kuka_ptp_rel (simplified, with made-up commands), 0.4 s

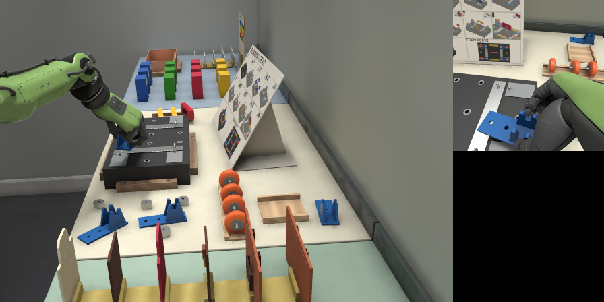R joints -39 27 133 -63 94, 298 -244 136, 29 43 -86, 51 -83 -24, 29, tips 15 25 124, 24 69 125, 7 69 125, -10 42 56. Torso joints 836. Base. Camera -444 -1106 566, 73 55 -39, 59 -80 -3

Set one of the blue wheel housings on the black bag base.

PTP_REL {A1 -1.72, A2 -6.45, A3 -5.50, A4 15.09, A5 -14.23}
GRIP(14.7)
